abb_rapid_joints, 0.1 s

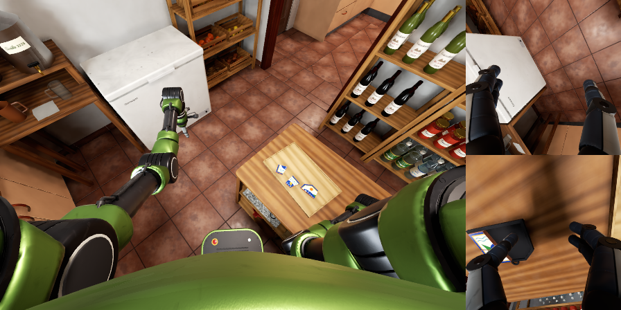R joints 66 -6 91 -43 -90 -82, 138 -562 93, -5 -4 -100, 95 31 -6, 81, tips 0 -50 145, 12 48 147, -12 48 146. L joints 0 37 56 0 -104 0, 726 220 224, 48 0 -88, -88 0 -48, 126, tips 0 75 145, 12 -74 147, -12 -74 147. Torso joints 791. Base. Camera 98 -4 997, 47 -2 -88, -5 -100 0
T_ROB_R: MoveAbsJ [66.4,-5.9,91.5,-43.4,-89.6,-81.9], vmax, fine, tool0;
T_ROB_R: g_MoveTo 80.8;
T_ROB_R: Set_thumb [0.0,-49.6,145.3];
T_ROB_R: Set_index [11.5,48.2,146.6];
T_ROB_R: Set_middle [-11.5,48.3,146.5];
T_ROB_L: MoveAbsJ [-0.1,36.9,56.1,0.0,-104.3,0.0], vmax, fine, tool0;
T_ROB_L: g_MoveTo 126.1;
T_ROB_L: Set_thumb [0.0,75.2,145.4];
T_ROB_L: Set_index [11.5,-74.1,146.5];
T_ROB_L: Set_middle [-11.5,-74.1,146.5];
Set_torso [790.6];
Set_base [0.0,0.0,0.0];

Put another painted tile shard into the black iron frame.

T_ROB_R: MoveAbsJ [54.0,-5.2,90.5,-39.2,-102.1,-67.1], vmax, fine, tool0;
T_ROB_R: g_MoveTo 81.3;
T_ROB_R: Set_thumb [0.0,-49.9,145.3];
T_ROB_R: Set_index [11.5,48.7,146.9];
T_ROB_R: Set_middle [-11.5,48.6,146.5];
Set_base [-0.1,0.0,0.0];
